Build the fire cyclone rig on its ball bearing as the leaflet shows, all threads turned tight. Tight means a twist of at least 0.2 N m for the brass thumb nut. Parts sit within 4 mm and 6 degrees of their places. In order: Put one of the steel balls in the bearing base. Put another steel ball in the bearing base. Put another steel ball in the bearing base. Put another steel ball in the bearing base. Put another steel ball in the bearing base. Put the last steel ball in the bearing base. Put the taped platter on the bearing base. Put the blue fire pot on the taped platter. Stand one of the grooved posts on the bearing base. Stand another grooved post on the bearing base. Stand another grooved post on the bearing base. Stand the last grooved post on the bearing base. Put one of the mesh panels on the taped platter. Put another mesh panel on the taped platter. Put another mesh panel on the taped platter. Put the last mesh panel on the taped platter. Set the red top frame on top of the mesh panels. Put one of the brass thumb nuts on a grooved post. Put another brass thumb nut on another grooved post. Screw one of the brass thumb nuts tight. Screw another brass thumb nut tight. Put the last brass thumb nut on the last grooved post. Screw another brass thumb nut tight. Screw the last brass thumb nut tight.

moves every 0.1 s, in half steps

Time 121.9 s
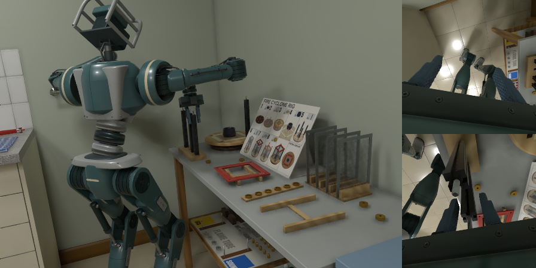C512 R488571652507598481593500536037e537509610 L384539714500600500599500486091e314510704

hold
R500500500500500500500
hold
hold
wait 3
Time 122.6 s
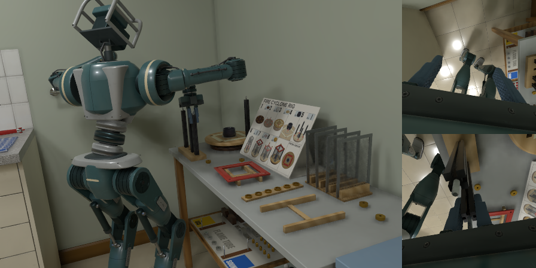C512 R488571652508598480594500535020e537509610 L384539714500600500599500486091e314510704

R501474502e499482498
R502444501e498468494
R506416507
R513402515500496500500
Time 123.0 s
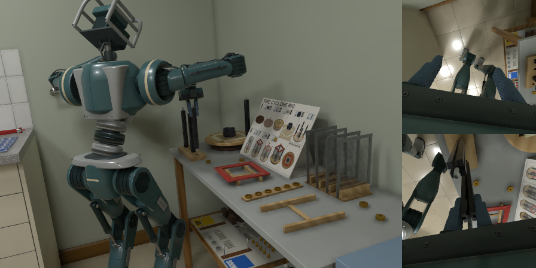C512 R489560653508598481594500535020e536504609 L384539714500600500599500486091e314510704

R526410534500480500500
R543430557500462500500e488464518
R558458573500450500500e484464525
R567482583499446498500e487480528
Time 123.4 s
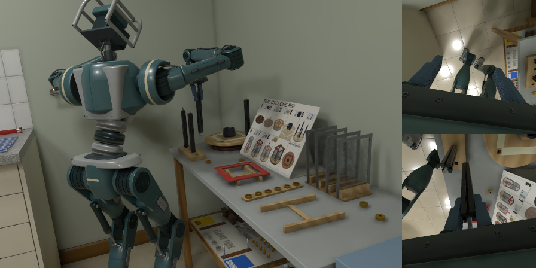C512 R498545664512598482582500557020e534496612 L384539714500600500599500486091e314510704

R571494590501444498500
R571498592502444499500
R571498592502442499500
R571498592502442499500e483502542
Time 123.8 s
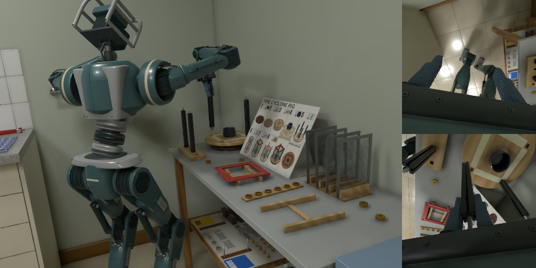C512 R513544684518598489552501586020e531497620 L384539714500600500599500486091e314510704

R571498592502444499500e479498545
R571498592501444498500e476500548
R569500591501444498500e473504551
R569500591501444498500e467508559
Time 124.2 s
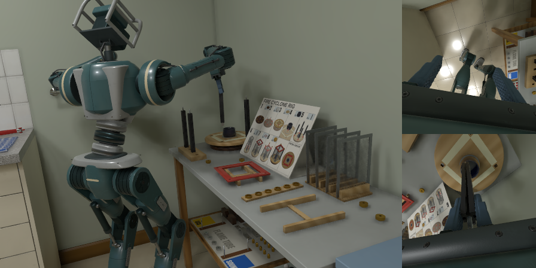C512 R528543704521598497512501599020e526497631 L384539714500600500599500486091e314510704

R566500588502448499500e461510561
R561498585502450499500
R553508572501456498500
R544522560501462498500
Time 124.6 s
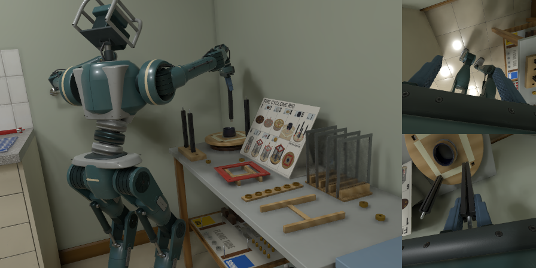C512 R541543721520598504476501597020e515499645 L384539714500600500599500486091e314510704

R530538539501474498500
R514548519
R506550507
R502548501
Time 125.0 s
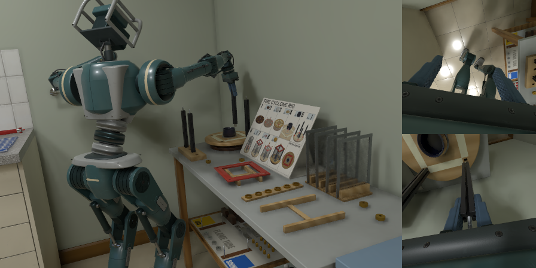C512 R545553726520598507465501594020e510505651 L384539714500600500599500486091e314510704

R500532500
R500512500
hold
hold
